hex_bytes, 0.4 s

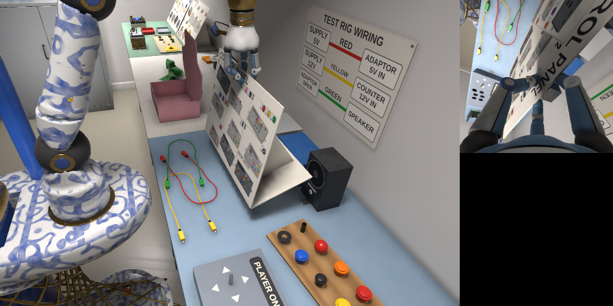R 43 326 769, 5 100 2, 94 -6 35, 10, tips 0 0 143, 15 13 149, -14 13 149. Base. Camera 669, 2 60 80, 100 -4 0

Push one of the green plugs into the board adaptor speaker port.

8047FC7FF800800800EBE8008008008008008008008008007FF7BC7FF
